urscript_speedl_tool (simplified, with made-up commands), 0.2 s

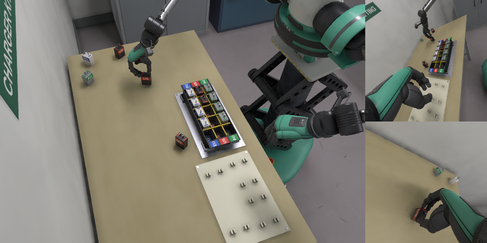R -157 880 897, 21 98 -1, -98 21 5, 24, tips 15 26 124, 24 65 125, 6 65 125, -9 40 61, -21 40 55. L 285 746 484, -4 100 2, 88 5 -47, 13, tips 15 -33 124, 24 -61 126, 6 -61 125, -10 -41 66, -22 -39 60. Base. Camera 1751, 0 80 59, 100 0 0

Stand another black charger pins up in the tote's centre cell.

right: speedl(in_tool([0.043, -0.080, -0.061, 0.00, -0.12, -0.56]), a=5)
right: rq_move(230)
right: set_thumb([0.000, 0.000, 0.000])
right: set_index([0.000, 0.000, 0.000])
right: set_middle([0.000, 0.000, 0.000])
right: set_ring([0.000, 0.000, -0.013])
right: set_little([0.000, 0.000, 0.000])
left: speedl(in_tool([0.000, 0.000, 0.000, 0.00, 0.00, 0.00]), a=5)
left: rq_move(219)
left: set_thumb([0.000, 0.000, 0.000])
left: set_index([0.000, 0.000, 0.000])
left: set_middle([0.000, 0.000, 0.000])
left: set_ring([0.000, 0.000, 0.000])
left: set_little([0.000, 0.000, 0.000])
set_base([0.000, 0.000, 0.00])
